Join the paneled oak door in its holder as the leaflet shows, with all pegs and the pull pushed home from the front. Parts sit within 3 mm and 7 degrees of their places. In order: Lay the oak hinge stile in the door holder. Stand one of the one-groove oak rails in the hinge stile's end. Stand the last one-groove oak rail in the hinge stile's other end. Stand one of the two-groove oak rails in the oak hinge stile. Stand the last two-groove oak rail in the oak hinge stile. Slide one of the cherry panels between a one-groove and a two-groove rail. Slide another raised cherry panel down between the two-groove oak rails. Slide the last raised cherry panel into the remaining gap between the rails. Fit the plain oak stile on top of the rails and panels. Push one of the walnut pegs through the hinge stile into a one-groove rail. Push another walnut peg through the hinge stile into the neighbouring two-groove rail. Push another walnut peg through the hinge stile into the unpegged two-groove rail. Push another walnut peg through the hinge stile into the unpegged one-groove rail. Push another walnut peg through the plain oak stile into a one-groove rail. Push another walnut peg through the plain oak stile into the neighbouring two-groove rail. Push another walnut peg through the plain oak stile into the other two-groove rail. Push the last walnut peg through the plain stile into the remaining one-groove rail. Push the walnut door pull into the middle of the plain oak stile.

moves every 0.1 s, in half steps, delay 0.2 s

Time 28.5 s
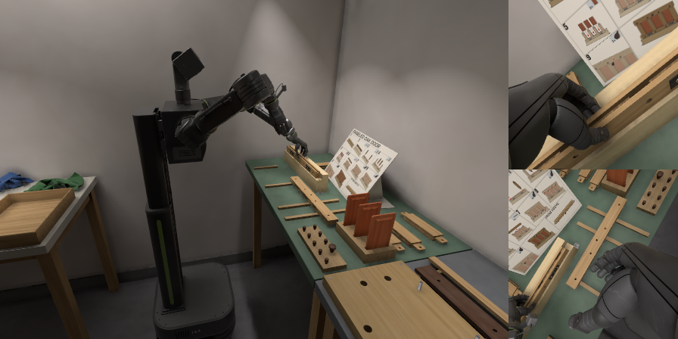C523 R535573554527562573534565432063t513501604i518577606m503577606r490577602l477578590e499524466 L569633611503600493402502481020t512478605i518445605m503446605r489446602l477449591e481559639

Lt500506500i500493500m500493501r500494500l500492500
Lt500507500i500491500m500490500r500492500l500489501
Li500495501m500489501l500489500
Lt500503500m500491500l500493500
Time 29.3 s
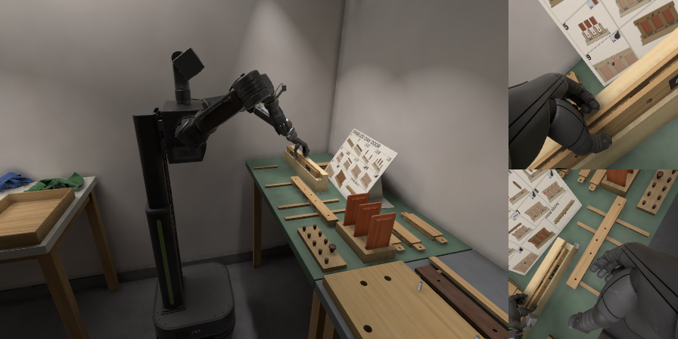C523 R535573554527562573534565432063t513501604i518577606m503577606r490577602l477578590e499524466 L569633611503600493402502481038t512485604i518437606m503433605r489436602l477435591e481559639

L496496499
L496478499m500502500
L496454502m500503500
L496424502
L494402501
L491384496e482444507
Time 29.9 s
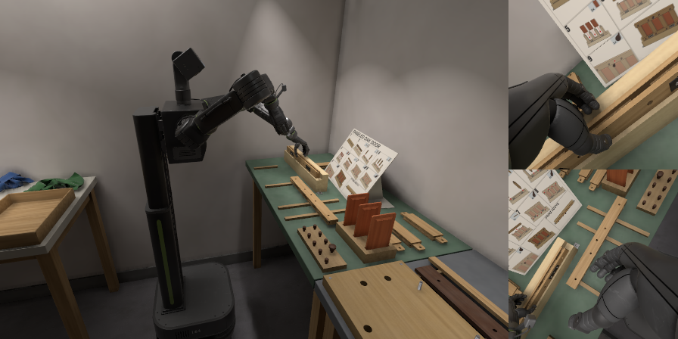C523 R536573554527562573534565432063t513501604i518577606m503577606r490577602l477578590e499524466 L568629611503600493402502481037t512485604i518437606m503436606r489436602l477435591e480556640

L485372494e478436506
L482362494e474434505
L479358494e472436504
L476354495e472438501
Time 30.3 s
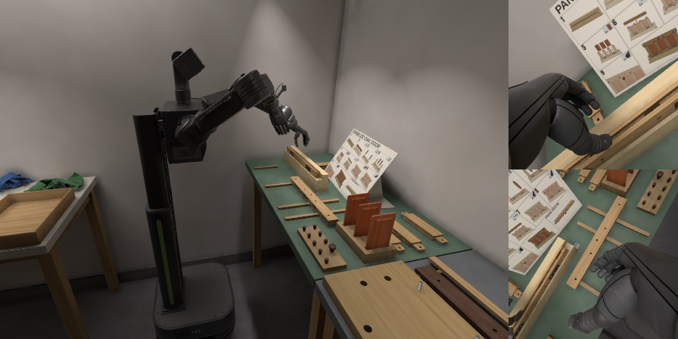C523 R535573554527562573534565432063t513501604i518577606m503577606r490577602l477578590e499524466 L567610611503600493402502481036t512485604i518437606m503437606r489436602l477435591e476546642

L476352495e474442498
L476354495e475446494
L478360496e480452490
L481382496e485460486
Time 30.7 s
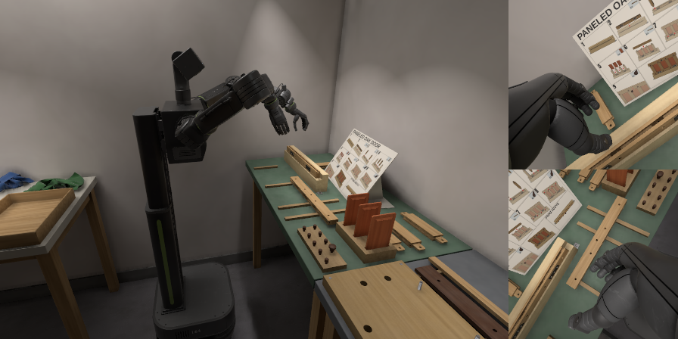C523 R535573554527562573534565432063t513501604i518577606m503577606r490577602l477578590e499524466 L564587610503600493402502481036t512485604i518437606m503437606r489436602l477435591e471536642

L484410495e491470488
L490446497e497484490
L494474498e500492493
hold
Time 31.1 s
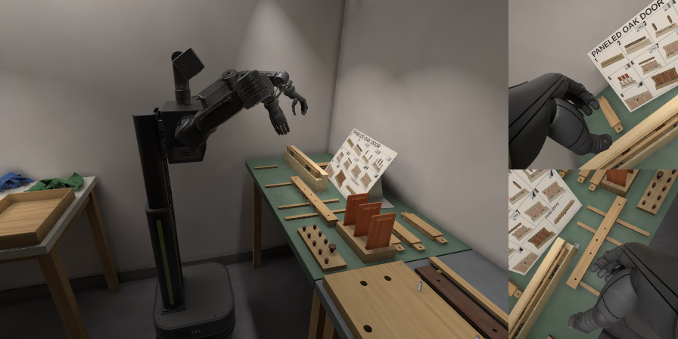C523 R535573554527562573534565432063t513501604i518577606m503577606r490577602l477578590e499524466 L561568609503600493402502481036t512485604i518437606m503437606r489436602l477435591e468530641

hold
hold
hold
hold
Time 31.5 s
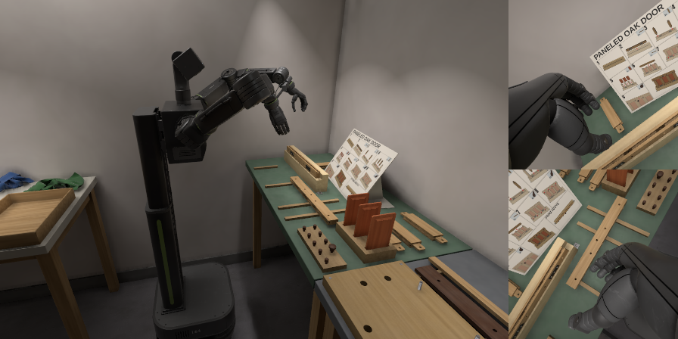C523 R535573554527562573534565432063t513501604i518577606m503577606r490577602l477578590e499524466 L561566609503600493402501481036t512485604i518437606m503437606r489436602l477435591e468529640

L497500500
hold
hold
L497500500
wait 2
B501500499
B504498494
B511493484
B519488472
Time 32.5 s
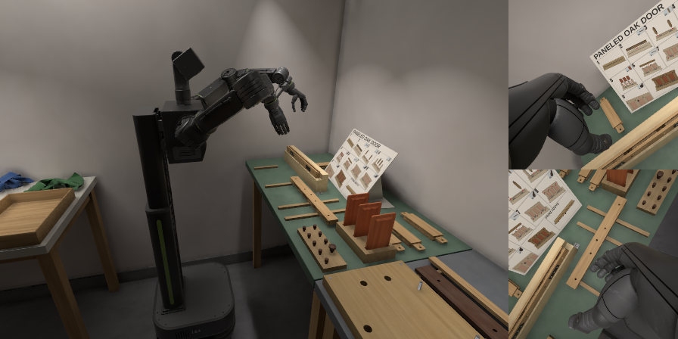C523 R535573553527562573534565432063t513501604i518577606m503577606r490577602l477578590e499524465 L561566609503600493402502482036t512485604i518437606m503437606r489436602l477435591e469530640

B527484461
B533480451
B539476442
L496498495500500500500 B544473435
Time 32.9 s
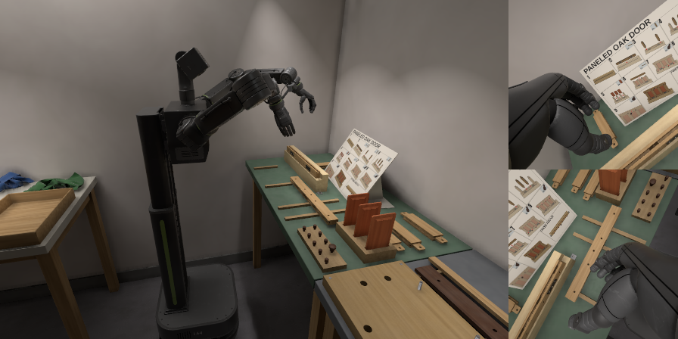C523 R546573539534563570528565429063t513501604i518577606m503577606r490577602l477578590e502524452 L577567593502600492400502491036t512485604i518437606m503437606r489436602l477435591e491530629

B547470429
L495498496 B550467425
B552466422
B553466420
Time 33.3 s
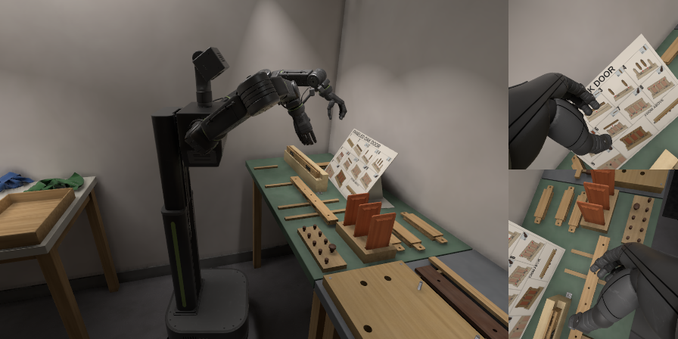C523 R564573506547563562514565425063t513501604i518577606m503577606r490577602l477578590e504524428 L604567552500600492401501510036t512485604i518437606m503437606r489436602l477435591e529530603

B552466420
B551467423
B548469428
B545471433
